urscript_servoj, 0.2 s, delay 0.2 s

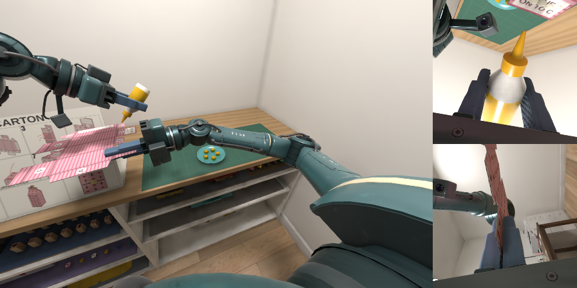R joints 65 39 -67 107 -38 29 24, 439 51 1040, 1 100 1, 2 0 -100, 0. L joints 88 25 -59 84 -80 66 163, 541 -31 1107, 22 -79 -57, 97 25 1, 35. Torso joints 307. Base. Camera 107 -41 1250, 72 -38 -59, -47 -89 0
servoj([1.1365, 0.6777, -1.1624, 1.8660, -0.6670, 0.5118, 0.4115]) # right
rq_move(254) # right
servoj([1.5337, 0.4334, -1.0349, 1.4715, -1.3986, 1.1597, 2.8410]) # left
rq_move(175) # left
set_torso([0.307])
set_base([0.000, 0.000, 0.0000])

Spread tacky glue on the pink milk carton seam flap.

servoj([1.0534, 0.8239, -1.0511, 1.8937, -0.5827, 0.6455, 0.3429]) # right
rq_move(255) # right
servoj([1.5342, 0.4336, -1.0351, 1.4723, -1.3994, 1.1594, 2.8418]) # left
rq_move(182) # left
